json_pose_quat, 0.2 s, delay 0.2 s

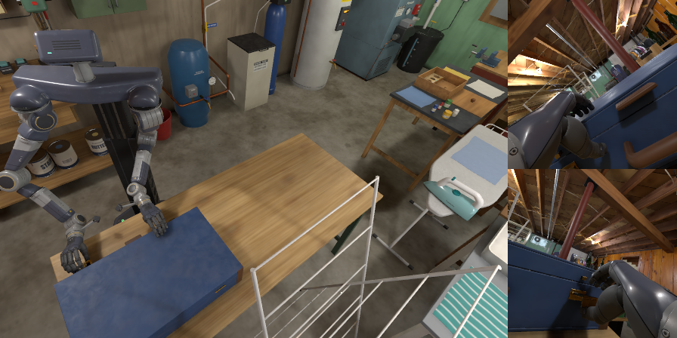R 536 -66 89, 77 44 -47, 55 -7 83, 44, tips 15 18 125, 21 76 126, 4 77 125, -12 77 121, -27 79 109. L 425 212 120, 65 38 -66, -57 -34 -75, 68, tips 15 -6 125, 21 -89 125, 3 -89 125, -12 -89 122, -27 -90 109. Base. Camera 1073 465 1235, -66 15 -73, 13 99 9
{"right": {"position": [0.536, -0.066, 0.089], "rotation": [0.178, 0.549, 0.658, 0.484], "gripper": 0.044, "thumb": [0.015, 0.018, 0.125], "index": [0.021, 0.076, 0.126], "middle": [0.004, 0.077, 0.125], "ring": [-0.012, 0.077, 0.121], "little": [-0.027, 0.079, 0.109]}, "left": {"position": [0.425, 0.212, 0.120], "rotation": [0.356, -0.792, 0.452, -0.204], "gripper": 0.068, "thumb": [0.015, -0.006, 0.125], "index": [0.021, -0.089, 0.125], "middle": [0.003, -0.089, 0.125], "ring": [-0.012, -0.089, 0.122], "little": [-0.027, -0.090, 0.109]}, "base": [0.000, 0.000, 0.000]}

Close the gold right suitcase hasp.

{"right": {"position": [0.536, -0.066, 0.100], "rotation": [0.183, 0.545, 0.668, 0.472], "gripper": 0.029, "thumb": [0.016, 0.023, 0.124], "ring": [-0.012, 0.078, 0.121], "little": [-0.027, 0.080, 0.109]}, "left": {"position": [0.425, 0.213, 0.119], "rotation": [0.354, -0.793, 0.452, -0.204], "gripper": 0.067, "index": [0.021, -0.087, 0.126], "middle": [0.004, -0.087, 0.125], "little": [-0.028, -0.092, 0.108]}}
